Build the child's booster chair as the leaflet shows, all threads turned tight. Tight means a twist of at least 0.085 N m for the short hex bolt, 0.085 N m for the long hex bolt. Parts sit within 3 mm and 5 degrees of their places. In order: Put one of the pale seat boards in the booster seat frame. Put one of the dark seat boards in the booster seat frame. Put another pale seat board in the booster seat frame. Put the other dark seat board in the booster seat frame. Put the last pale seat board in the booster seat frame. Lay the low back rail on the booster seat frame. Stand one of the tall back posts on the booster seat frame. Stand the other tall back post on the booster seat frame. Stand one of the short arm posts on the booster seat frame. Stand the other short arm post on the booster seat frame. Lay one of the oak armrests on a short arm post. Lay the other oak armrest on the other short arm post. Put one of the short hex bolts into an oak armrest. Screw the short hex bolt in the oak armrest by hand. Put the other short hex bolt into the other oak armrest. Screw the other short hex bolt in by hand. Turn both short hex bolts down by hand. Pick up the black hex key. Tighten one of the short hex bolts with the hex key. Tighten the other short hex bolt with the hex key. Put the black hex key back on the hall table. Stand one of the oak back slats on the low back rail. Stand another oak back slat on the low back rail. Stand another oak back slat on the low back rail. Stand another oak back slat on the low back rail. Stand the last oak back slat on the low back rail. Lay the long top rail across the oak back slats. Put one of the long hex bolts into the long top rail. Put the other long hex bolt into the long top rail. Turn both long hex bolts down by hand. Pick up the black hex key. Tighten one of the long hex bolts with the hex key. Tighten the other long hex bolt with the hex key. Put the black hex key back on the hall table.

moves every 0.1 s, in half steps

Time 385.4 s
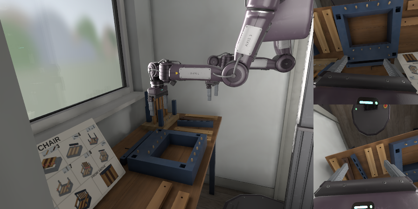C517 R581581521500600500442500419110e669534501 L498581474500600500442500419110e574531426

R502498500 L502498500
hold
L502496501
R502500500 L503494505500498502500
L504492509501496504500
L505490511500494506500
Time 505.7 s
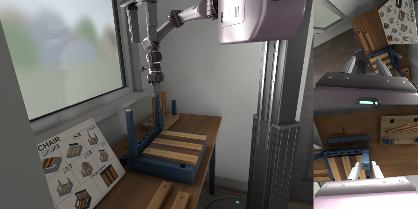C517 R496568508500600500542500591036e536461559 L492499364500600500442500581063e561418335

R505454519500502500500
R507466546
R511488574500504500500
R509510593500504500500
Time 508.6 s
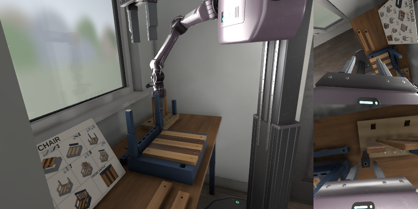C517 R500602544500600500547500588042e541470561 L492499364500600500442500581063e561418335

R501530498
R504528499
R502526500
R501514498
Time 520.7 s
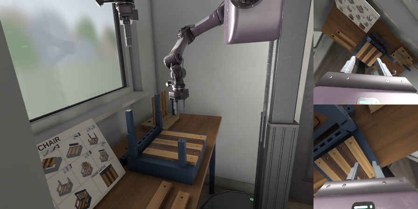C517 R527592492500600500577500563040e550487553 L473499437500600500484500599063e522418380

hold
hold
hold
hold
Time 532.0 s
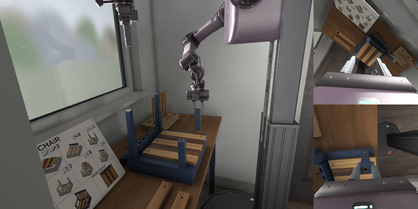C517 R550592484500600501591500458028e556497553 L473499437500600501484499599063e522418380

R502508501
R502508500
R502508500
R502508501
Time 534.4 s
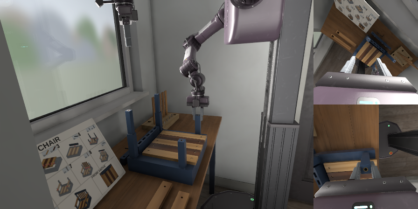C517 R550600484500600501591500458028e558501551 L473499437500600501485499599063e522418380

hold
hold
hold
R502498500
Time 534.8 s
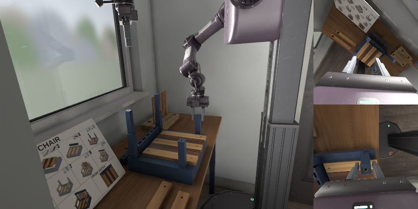C517 R550601484500600501591500458040e558501551 L473499437500600501484499599056e522418380

R502492500 L505502497500498500500
R502478501 L511518485500494500500
R502462501 L515538469500488500500
R502452500 L521556453500482500500
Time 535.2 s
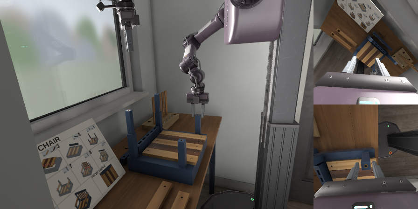C517 R550595484500600501591500458040e557499552 L475506432501600501478499598056e522421377

R500440502500502500500 L524568442500478500500
R496422509500506500500e474448513 L527574437500478500500
R490412519500510500500e461414516 L528576439499478502500
R480408534500516500500e467394523 L528576439499476502500
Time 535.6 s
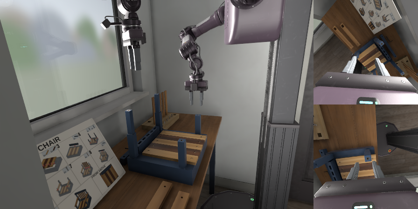C517 R548577486500600500588500453040e552488555 L480523418500600500461500592056e525431364

R473412548500522500500e481384532 L528576439500476500500
R467418558500528500500e497382538 L528576441500478500500e519562454
R465422565500530498500e518402545 L528576441500478500500e523572453
R461426566500532498500e533424547 L528576439500476500500e527568460
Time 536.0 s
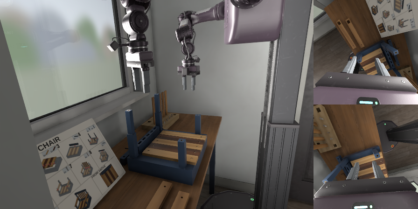C517 R540559499500600500576500435040e552464564 L485540404500600501445500584056e530444353

R461426566500532500500e538426542 L527574437498476500500e534564462
R461426566500532500500e540428535 L527574437498476500500e537560468
R459426566500532500500e542430528 L527576437500476500500e535546475
R459426566500532500500e542426518 L526576440500478500500e532534479
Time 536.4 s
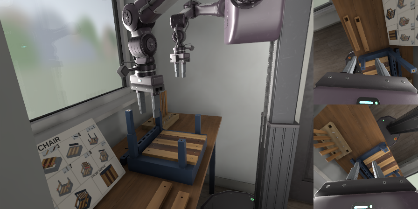C517 R531542514500600500558500418040e562448573 L491558390501600500431500572056e539457345

R461426566500532500500e541436514 L526576440499478502500e529528484
R461426566500532500500e539442509 L525576438499476502500e525520485
R461428566502534500500e534452506 L526576440500476500500
R459426566502532500500e530460503 L527576444500478500500
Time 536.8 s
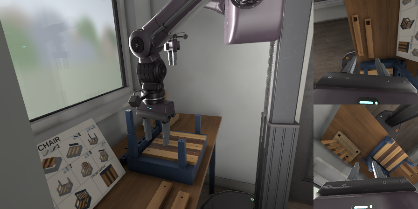C517 R521526528500600500535500406040e571434576 L496575376501600500419501559056e545462341

R459426566500532500500e526456496 L525580444500480500500
R461428566500532500500e520454489 L523584451500482502500
R461428564500532500500e514454482 L520588458500484502500e479528514
R462428563500532500500e505462480 L516592467500486500500e468538521
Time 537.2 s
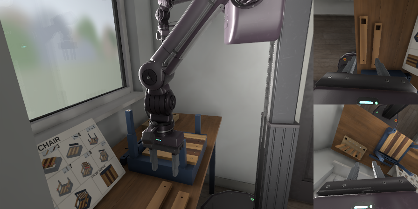C517 R512510542500600500511500401040e577424575 L500595365501600500412500547056e543466343

R465434558502528500500e500464477 L514596474498490500500
R474450544500522500500e498468476 L508596483499494502500
R485468531500514502500 L508596490500496502500e465566540
R496486516 L507594494500498500500
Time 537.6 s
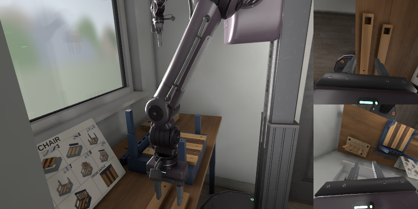C517 R506500551500600500496500400040e578418571 L501617361501600500410500543056e534478350

R503496505502502500500 L506586500
R504500501 L501564504
R502500501500500500500 L502540501
L502516500
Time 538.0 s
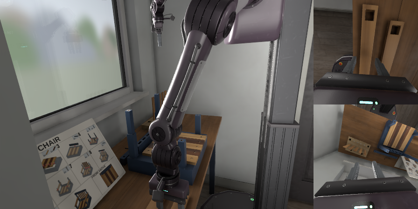C517 R506500551500600500496500400040e578418571 L502630361501600500410501543056e531490359

hold
hold
hold
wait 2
R505500503 L500496502
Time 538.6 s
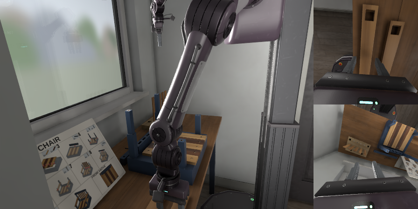C517 R506500551500600500496500400040e578418571 L501630361500600500410500543056e531491359

L500494502
hold
hold
hold
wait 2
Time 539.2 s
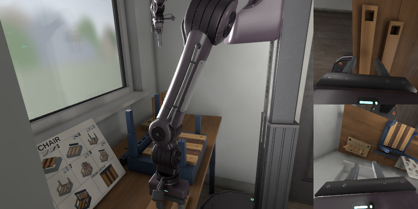C517 R507500551500600500496500400040e578418571 L501630361500600500410500543056e531490359

R503500503
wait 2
R504498501 L500512500
L502526500500498502500
L502530500
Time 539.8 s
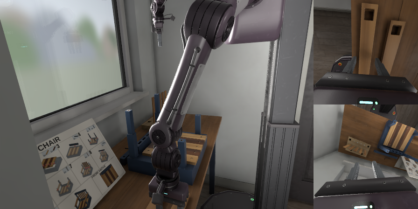C517 R507500551500600500496500400040e578418571 L501633361500600500409500543056e531493361

L501530498
L502528500
L502522501
L502512501
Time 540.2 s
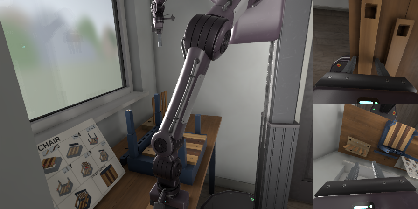C517 R507500551500600500496500400040e578418571 L501639361500600500409500542056e531500366

hold
hold
hold
L500496500500500500460
L500496500500500500460
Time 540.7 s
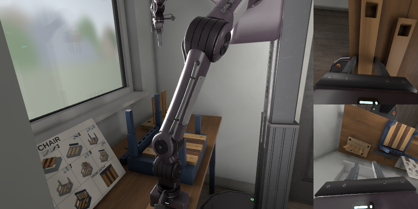C517 R507500551500600500496500400040e578418571 L501640361500600500409500542056e531500366

L502498501500500500460
hold
L502498501500500500460
L502498501500500500490
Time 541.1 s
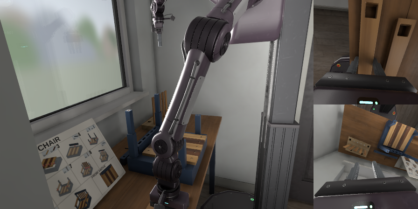C517 R507500551500600500496500400040e578418571 L501640361500600500409500542041e531500366

L502488501500500500490
L502472501500500500490
L502456500
L504442501
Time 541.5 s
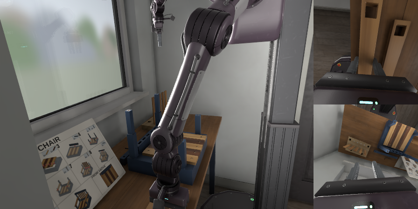C517 R506500551500600500496500400040e578418571 L501635361500600500409500542041e531495362

L502426501
L501408504500502500500e509426452
L501398512500508500500e513424455
L501398520500514500500
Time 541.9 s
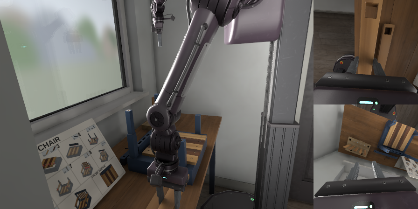C517 R507500551500600500496500400040e578418571 L501616362500600500411500545041e534479351

L498404532500520500500
L495410545500528500500
L494420551500532498500
L495432553500534498500
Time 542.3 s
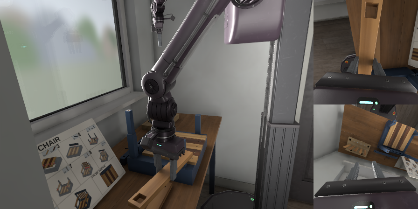C517 R507500551500600500496500400040e578418571 L500596371500600500421500562041e540469345

L495444555500536500500
L495454555500536500500
L495460555502534500500
L493462555502534500500
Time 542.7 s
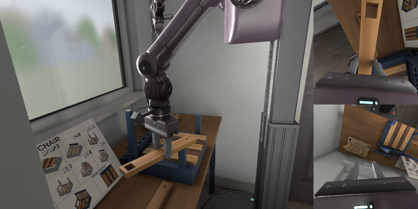C517 R507500551500600500496500400040e578418571 L498586383500600500441500581041e540466344

L495462555500536500500
L495464553500536500500
L495464553500536500500
L495462555500536500500
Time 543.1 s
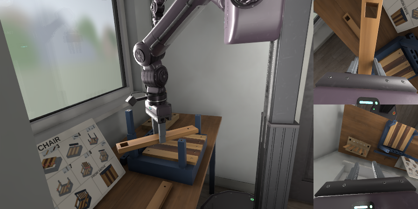C517 R507500551500600500496500400040e578418571 L497579393500600500462500593041e536466347

L495462555500534500500e467492523
L495464553500534500500e465492525
L495464553500536500500e467494525
L495462555500536500500e466492527
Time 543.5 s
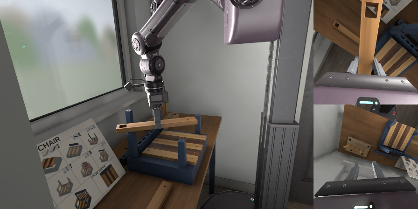C517 R507500551500600500496500400040e578418571 L495570406500600500493500600041e530464351

L495462555500534500500e464488530
L495464555500534500500
L495464553500536500500
L497462552500536500500
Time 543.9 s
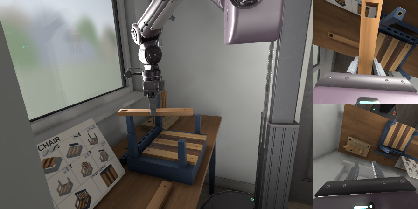C517 R507500551500600500496500400040e578418571 L493562418500600500520500598041e523462358

L496470550500532502500
L497488544500528500500
L497508530500520500500
L500526515
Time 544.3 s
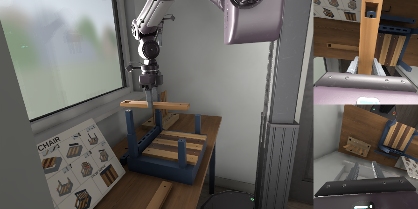C517 R507500552500600500496500400040e578418571 L492560428500600500541500591041e517461364

L503528503502502500500
L503514497
hold
hold
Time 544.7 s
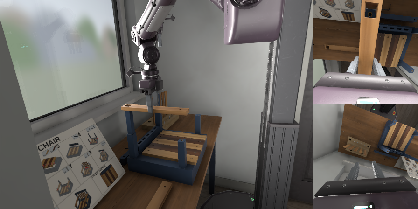C517 R507500551500600500496500400040e578418571 L492564428500600501541499591041e517463365

hold
hold
hold
hold
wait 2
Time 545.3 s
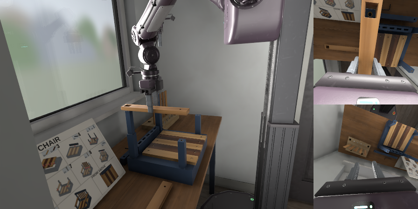C517 R507500551500600500496500400040e578418571 L492564428500600501541499591041e517463365

hold
hold
L502502500498500500500
L502506500
L504508499
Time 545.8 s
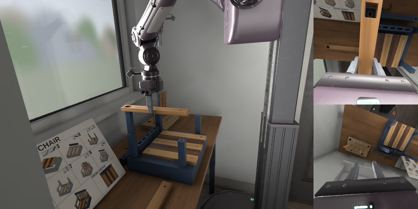C517 R507500551500600500496500400040e578418571 L492565428500600500541500591041e516463366

L502508500
L502508500
L504508499
hold
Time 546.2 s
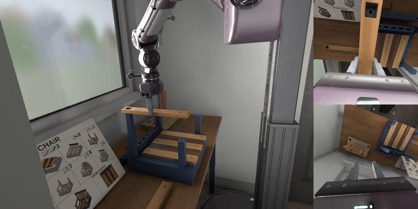C517 R507500551500600500496500400040e578418571 L492567428500600500541500591041e516464366

L502500500
hold
L502498501
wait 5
L502518500500502498500
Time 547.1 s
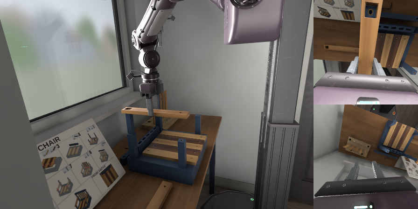C517 R507500551500600500496500400040e578418571 L492567428500600500541500591041e516464366

L502538500
L504548499
L504552499
L502556500e490520519
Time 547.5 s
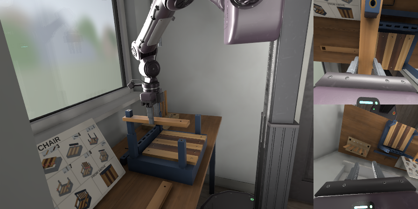C517 R507500552500600500496500400040e578418571 L492578428501600500542500591041e515469369

L502556500502500500500e489522523
L502552500
L504546499
L502532500
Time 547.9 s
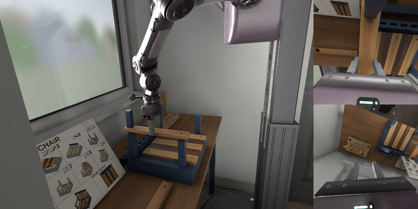C517 R507500551500600500496500400040e578418571 L492590428502600500542499591041e513474373

L504520499
L504508499
hold
hold
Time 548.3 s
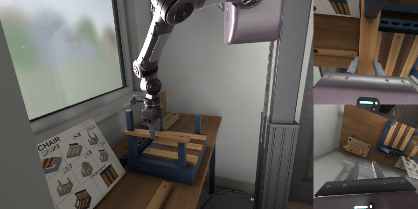C517 R507500552500600500496500400040e578418571 L492593428502600500542499591041e513475374

hold
L502500500500500500512
hold
hold
hold
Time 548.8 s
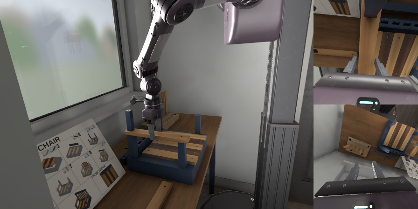C517 R507500552500600500496500400040e578418571 L492593427502600500542499591053e513476374

hold
hold
L502488500
L502470500
L501458496500496500500
